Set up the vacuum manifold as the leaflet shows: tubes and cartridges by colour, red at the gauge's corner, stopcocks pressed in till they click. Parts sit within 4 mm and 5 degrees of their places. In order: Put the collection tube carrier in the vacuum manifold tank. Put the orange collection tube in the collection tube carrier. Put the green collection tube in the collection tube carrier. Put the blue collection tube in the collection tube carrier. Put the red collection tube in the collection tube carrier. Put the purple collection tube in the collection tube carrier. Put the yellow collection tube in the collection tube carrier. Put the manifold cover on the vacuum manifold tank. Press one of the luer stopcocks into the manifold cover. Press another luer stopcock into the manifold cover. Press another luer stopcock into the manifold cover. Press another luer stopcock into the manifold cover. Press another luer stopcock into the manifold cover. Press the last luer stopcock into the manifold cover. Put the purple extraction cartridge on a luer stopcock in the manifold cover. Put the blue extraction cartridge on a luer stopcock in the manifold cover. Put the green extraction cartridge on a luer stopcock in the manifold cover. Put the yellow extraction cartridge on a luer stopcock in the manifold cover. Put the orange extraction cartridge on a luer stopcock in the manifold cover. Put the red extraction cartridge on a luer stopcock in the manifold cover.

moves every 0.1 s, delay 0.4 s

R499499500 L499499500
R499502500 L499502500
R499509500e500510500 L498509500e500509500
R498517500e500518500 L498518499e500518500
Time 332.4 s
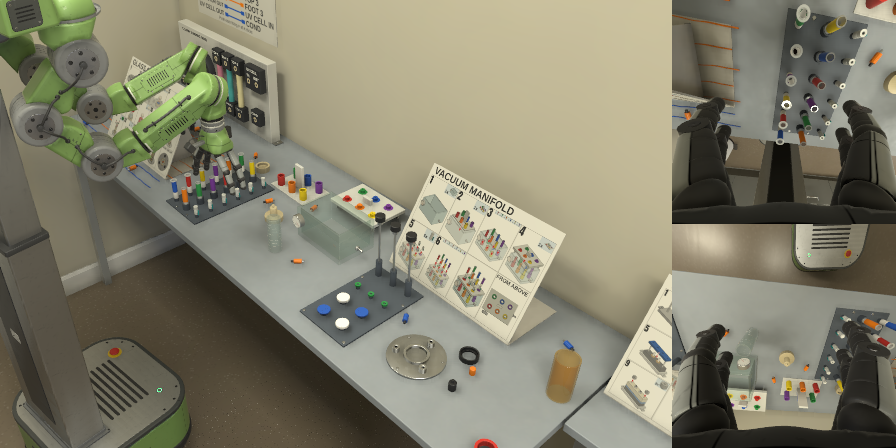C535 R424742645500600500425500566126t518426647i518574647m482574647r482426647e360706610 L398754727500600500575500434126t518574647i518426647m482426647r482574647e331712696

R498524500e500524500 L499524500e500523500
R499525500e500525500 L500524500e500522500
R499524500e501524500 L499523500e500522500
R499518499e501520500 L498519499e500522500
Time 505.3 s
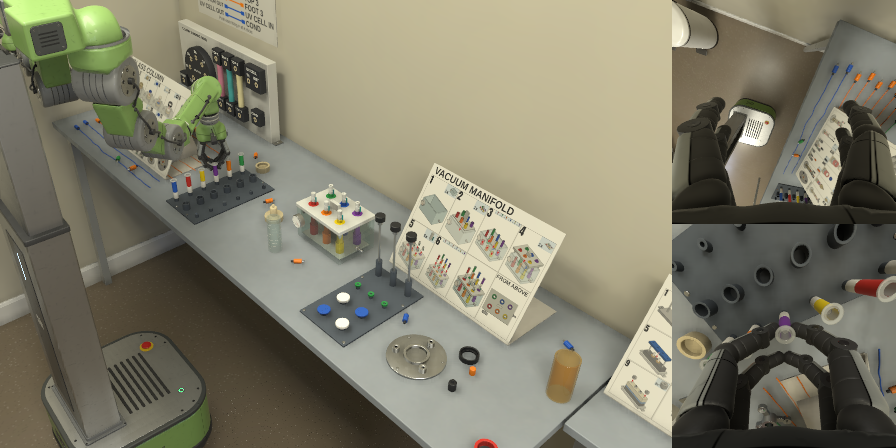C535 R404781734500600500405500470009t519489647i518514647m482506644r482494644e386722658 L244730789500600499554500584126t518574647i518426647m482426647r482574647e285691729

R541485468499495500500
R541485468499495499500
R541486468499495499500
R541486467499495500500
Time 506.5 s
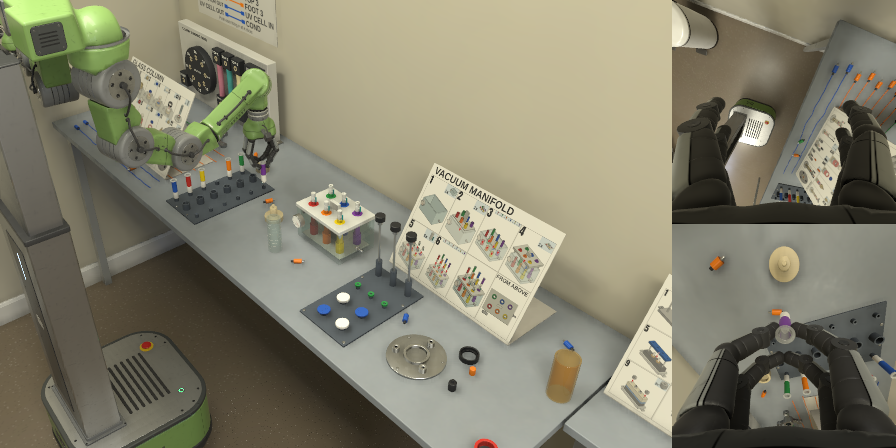C535 R450761699499600501411500455009t519489647i518514647m482506644r482494644e403718642 L244730789500600499554500584126t518574647i518426647m482426647r482574647e285691729

R541486467500495499500
R541486467500496499500
R541486468499496499500
R540486468499496499500
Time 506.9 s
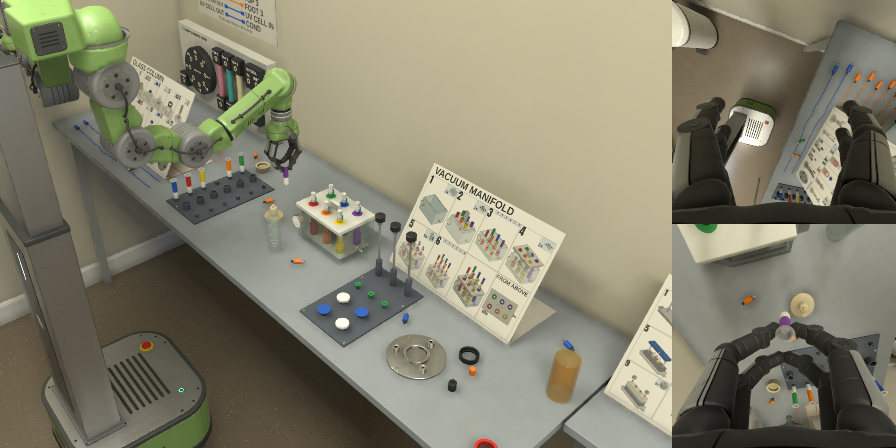C535 R467756687499600500414500450009t519489647i518514647m482506644r482494644e411713639 L244730789500600499554500584126t518574647i518426647m482426647r482574647e285691729

R541486468500496500500
R541487468500496500500
R541487467500495499500
R540488467500494499500
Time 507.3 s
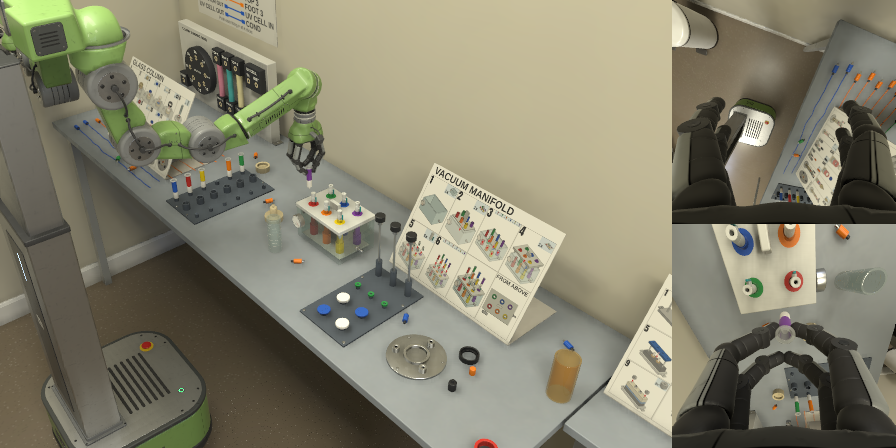C535 R485750674500600500417500444009t519489647i518514647m482506644r482494644e422706636 L244730789500600499554500584126t518574647i518426647m482426647r482574647e285691729

R537490470500495499500
R530495476
R520502484
R509509492
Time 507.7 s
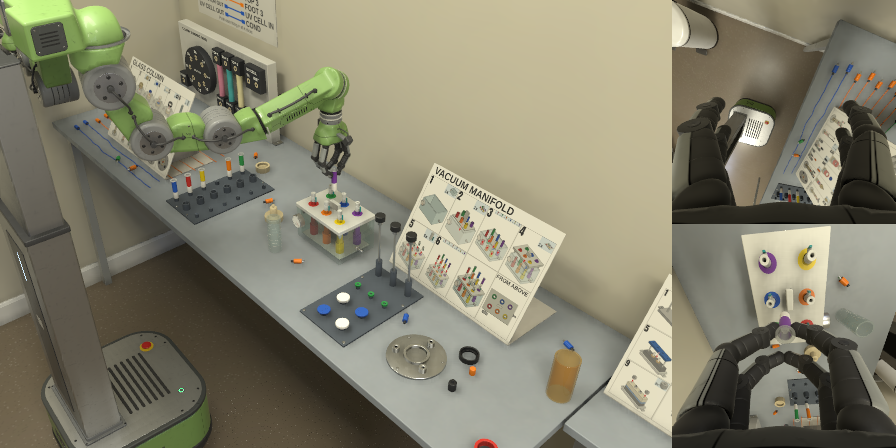C535 R500746662499600500420500439009t519489647i518514647m482506644r482494644e431700633 L244730789500600499554500584126t518574647i518426647m482426647r482574647e285691729

R501509498
hold
hold
R499500499
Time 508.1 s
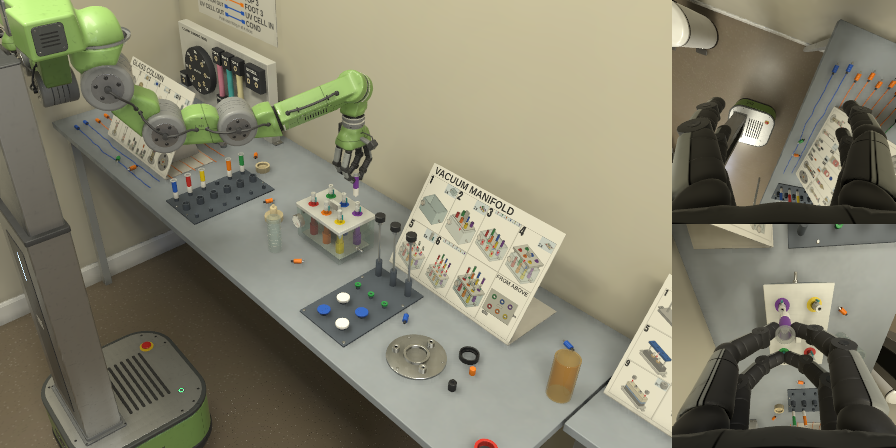C535 R514744652499600500423500436009t519489647i518514647m482506644r482494644e441693630 L245730789500600499554500584126t518574647i518426647m482426647r482574647e285691729

hold
hold
hold
hold
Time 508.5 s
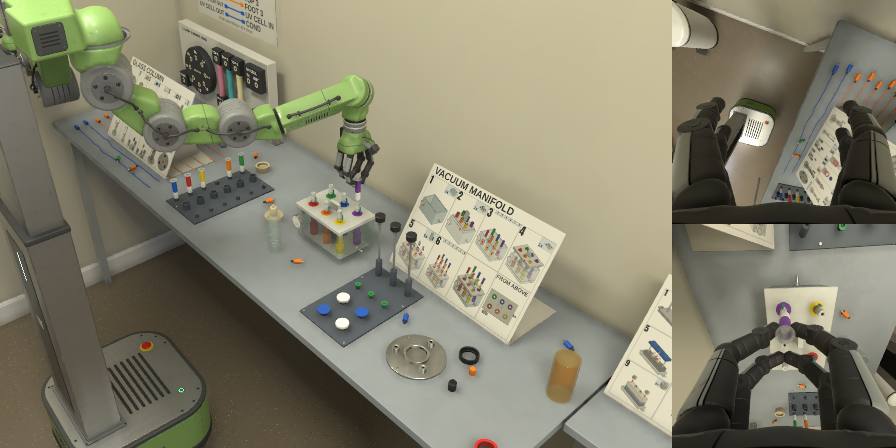C535 R514746652500600500423500436009t519489647i518514647m482506644r482494644e441694630 L244730789500600499554500584126t518574647i518426647m482426647r482574647e285691729

hold
hold
hold
R499499499
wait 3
R499500500
R499501501
hold
R500500500
R500503499
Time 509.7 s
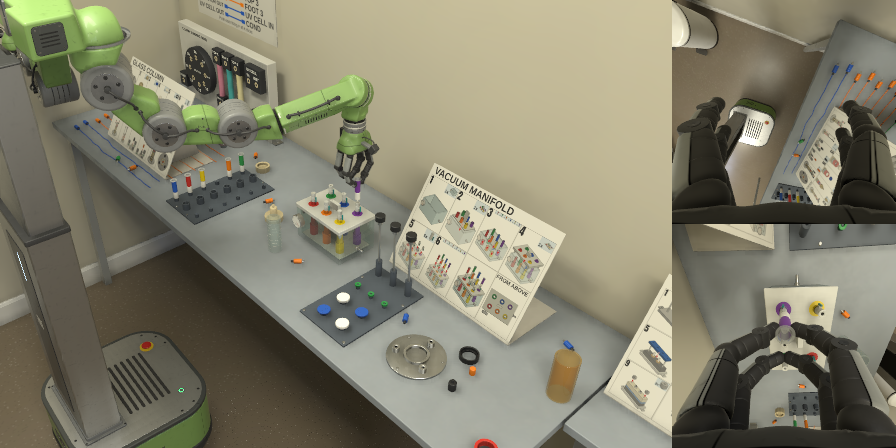C535 R514746652500600500423500436009t519489647i518514647m482506644r482494644e441694630 L244730789500600499554500584126t518574647i518426647m482426647r482574647e285691729

R499506499
R499507498
R500506498
hold
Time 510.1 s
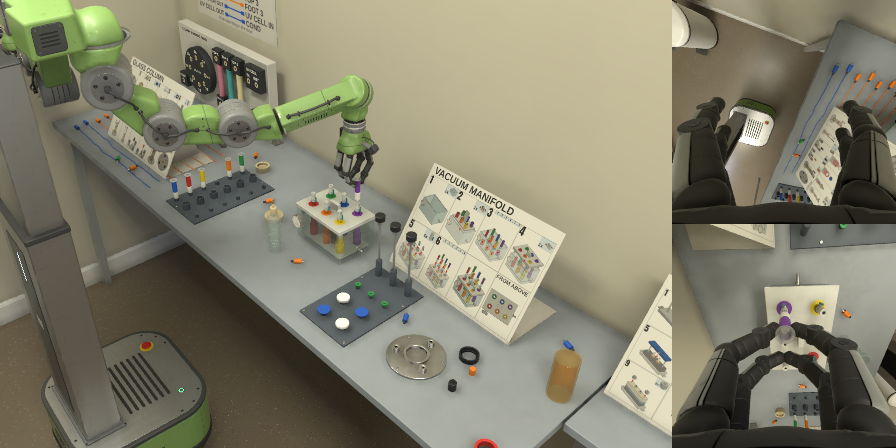C535 R514747653500600500423500436009t519489647i518514647m482506644r482494644e441694630 L244730789500600499554500584126t518574647i518426647m482426647r482574647e285691729

R499501499
hold
hold
Rt500507497i500489496m500496498r500504498
